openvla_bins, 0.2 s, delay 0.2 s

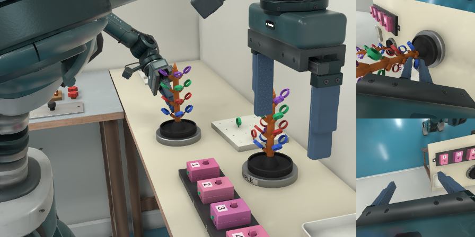R 117 5 488, 5 93 37, -27 -35 90, 110. L -11 -36 1261, 44 83 -35, -12 44 89, 18. Base. Camera 515, -5 -93 -37

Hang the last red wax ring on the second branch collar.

128 128 128 128 128 128 255 126 120 131 128 128 128 41 128 128 128
